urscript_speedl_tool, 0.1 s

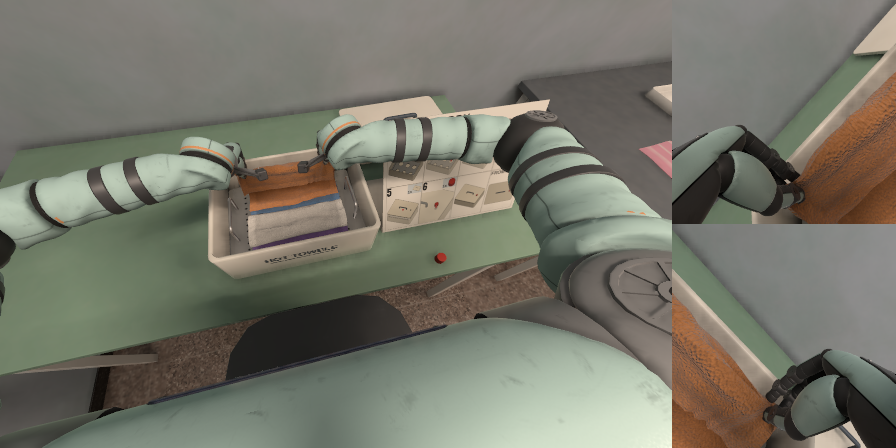R -19 454 427, -3 99 14, -22 -15 96, 1, tips 15 32 104, 22 46 105, 5 45 105. L -219 455 382, -4 99 15, 22 15 -96, 1, tips 13 -30 105, 18 -44 106, 2 -43 105. Base. Camera 1403, 2 88 47, 100 -2 0

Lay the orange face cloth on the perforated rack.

speedl(in_tool([-0.002, 0.018, 0.040, -0.08, -0.07, -0.02]), a=5) # right
rq_move(255) # right
set_thumb([0.000, 0.000, 0.000]) # right
set_index([0.000, 0.000, 0.000]) # right
set_middle([0.000, 0.000, 0.000]) # right
speedl(in_tool([0.003, -0.026, 0.044, 0.18, 0.04, -0.01]), a=5) # left
rq_move(255) # left
set_thumb([0.000, 0.000, 0.000]) # left
set_index([0.000, 0.000, 0.000]) # left
set_middle([0.000, 0.000, 0.000]) # left
set_base([0.000, 0.000, 0.00])
